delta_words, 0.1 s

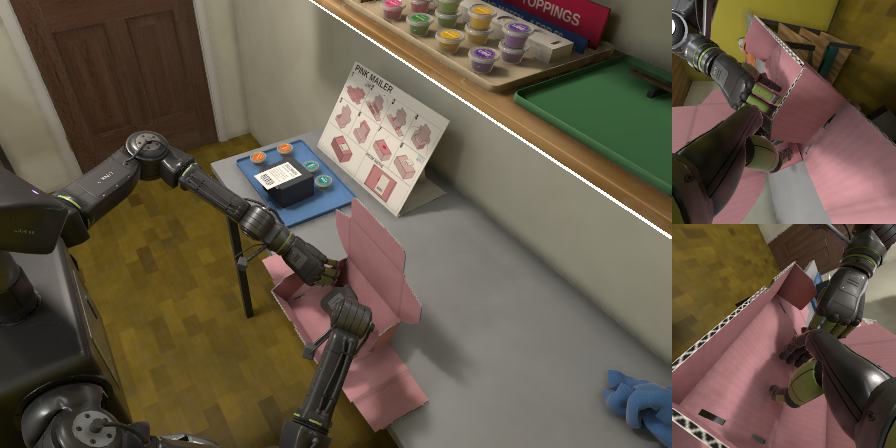R 24 955 702, 33 91 25, -55 -3 83, 44, tips 15 17 124, 21 76 125, 4 76 126, -13 77 121, -27 79 109. L -18 933 811, 58 73 35, -50 -2 86, 0, tips 14 -39 124, 18 -51 125, 4 -51 124, -13 -49 122, -29 -50 109. Base. Camera 1775, 0 68 73, 100 0 0

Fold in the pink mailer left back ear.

R right 2 down 15 near 1 tipnear 2 cw 1 tipright 1 open 5t500500500i502511501m500500500r500500500l500500500 L left 1 down 5 near 6 tipaway 0t504472487i502517492m501507497r501506498l502501499 B500500500
